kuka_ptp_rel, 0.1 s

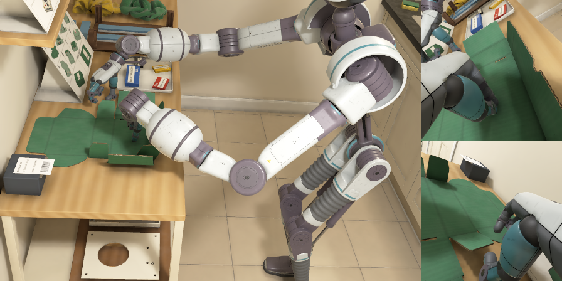R joints 71 32 -44 67 82 -51 -33, 910 -181 38, 13 25 -96, 70 66 27, 26, tips 24 26 134, 25 90 135, 9 55 93. L joints 66 19 -39 80 67 -81 -45, 766 7 23, 0 0 -100, -17 99 0, 0, tips 18 -52 153, 26 -63 155, 9 -55 81. Torso joints 496. Base. Camera 722 1582 1246, -12 -78 -61, -99 7 11

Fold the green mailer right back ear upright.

R: PTP_REL {A1 0.62, A2 -0.30, A3 -1.39, A4 0.58, A5 -2.45, A6 0.06, A7 2.05}
R: GRIP(26.5)
L: PTP_REL {A1 -0.02, A2 0.01, A3 0.02, A4 -0.03, A5 0.03, A6 0.01, A7 -0.05}
L: GRIP(0.4)
L: SET_thumb({thumb_x 0.1, thumb_y -1.3, thumb_z -0.5})
L: SET_index({index_x 0.6, index_y 1.5, index_z -0.5})
